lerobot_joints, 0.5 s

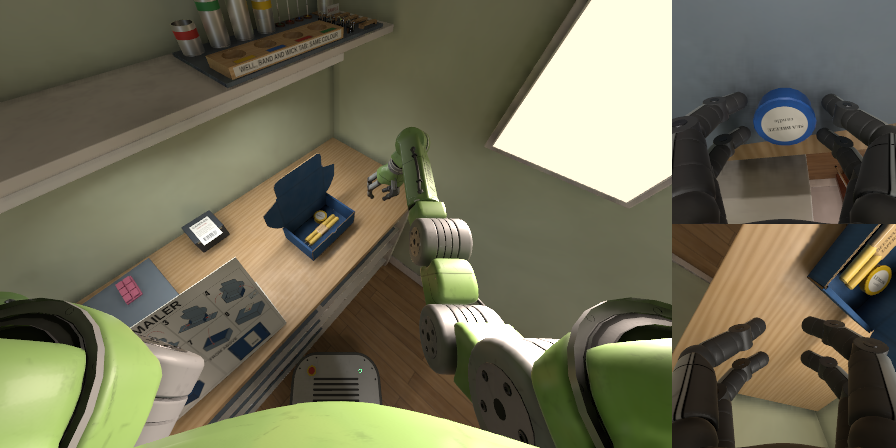R joints 1 28 53 18 47 -108 -54, 681 -158 1032, 17 20 -96, 1 98 21, 32, tips 19 -24 146, 18 24 147, -18 24 147, -18 -24 146. L joints 75 42 18 18 19 -87 -11, 205 782 887, -8 12 -99, -80 -60 -1, 67, tips 19 42 146, 18 -41 147, -18 -42 147, -18 42 147. Torso joints 820. Base. Head 0 55. Camera 106 3 1655, 57 0 -82, 0 -100 0
{"right_j1.pos": 1.5, "right_j2.pos": 27.7, "right_j3.pos": 53.3, "right_j4.pos": 17.5, "right_j5.pos": 46.6, "right_j6.pos": -107.8, "right_j7.pos": -54.4, "right_grip.pos": 25, "right_thumb_x.pos": 18.6, "right_thumb_y.pos": -23.7, "right_thumb_z.pos": 146.5, "right_index_x.pos": 18.4, "right_index_y.pos": 24.2, "right_index_z.pos": 146.6, "right_middle_x.pos": -18.4, "right_middle_y.pos": 24.4, "right_middle_z.pos": 146.5, "right_ring_x.pos": -18.4, "right_ring_y.pos": -23.7, "right_ring_z.pos": 146.4, "left_j1.pos": 75.4, "left_j2.pos": 42.3, "left_j3.pos": 18.4, "left_j4.pos": 18.5, "left_j5.pos": 19.0, "left_j6.pos": -87.3, "left_j7.pos": -11.3, "left_grip.pos": 53, "left_thumb_x.pos": 18.8, "left_thumb_y.pos": 41.5, "left_thumb_z.pos": 146.5, "left_index_x.pos": 18.4, "left_index_y.pos": -41.4, "left_index_z.pos": 146.7, "left_middle_x.pos": -18.4, "left_middle_y.pos": -41.6, "left_middle_z.pos": 146.6, "left_ring_x.pos": -18.4, "left_ring_y.pos": 42.0, "left_ring_z.pos": 146.7, "t1.pos": 819.7, "forward.pos": 0.0, "left.pos": 0.0, "turn_left.pos": 0.0, "pan.pos": 0.0, "tilt.pos": 55.1}

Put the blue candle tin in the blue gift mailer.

{"right_j1.pos": 1.5, "right_j2.pos": 27.7, "right_j3.pos": 53.3, "right_j4.pos": 17.5, "right_j5.pos": 46.6, "right_j6.pos": -107.8, "right_j7.pos": -54.4, "right_grip.pos": 26, "right_thumb_x.pos": 18.6, "right_thumb_y.pos": -23.6, "right_thumb_z.pos": 146.9, "right_index_x.pos": 18.4, "right_index_y.pos": 24.0, "right_index_z.pos": 146.6, "right_middle_x.pos": -18.4, "right_middle_y.pos": 24.3, "right_middle_z.pos": 146.6, "right_ring_x.pos": -18.4, "right_ring_y.pos": -23.1, "right_ring_z.pos": 146.6, "left_j1.pos": 75.4, "left_j2.pos": 41.3, "left_j3.pos": 19.4, "left_j4.pos": 18.8, "left_j5.pos": 19.2, "left_j6.pos": -87.9, "left_j7.pos": -11.0, "left_grip.pos": 47, "left_thumb_x.pos": 18.8, "left_thumb_y.pos": 37.0, "left_thumb_z.pos": 146.5, "left_index_x.pos": 18.4, "left_index_y.pos": -36.9, "left_index_z.pos": 146.7, "left_middle_x.pos": -18.4, "left_middle_y.pos": -37.1, "left_middle_z.pos": 146.6, "left_ring_x.pos": -18.4, "left_ring_y.pos": 37.5, "left_ring_z.pos": 146.7, "t1.pos": 819.8, "forward.pos": 0.0, "left.pos": 0.0, "turn_left.pos": 0.0, "pan.pos": 0.0, "tilt.pos": 55.1}
